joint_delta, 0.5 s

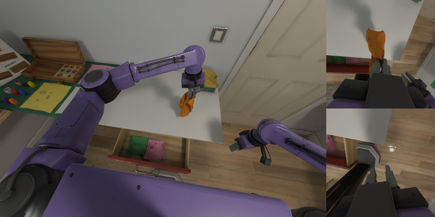R joints 75 92 81 131 -74 -82 43, 332 -323 906, -4 13 -99, 33 -93 -14, 28. L joints 88 7 96 73 -57 -104 98, 523 -77 1047, 0 -18 -98, -1 -98 18, 9. Torso joints 818. Base. Head 9 57. Camera 119 10 1520, 53 8 -84, 15 -99 0

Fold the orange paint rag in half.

L500500500500500500500495 B500500500
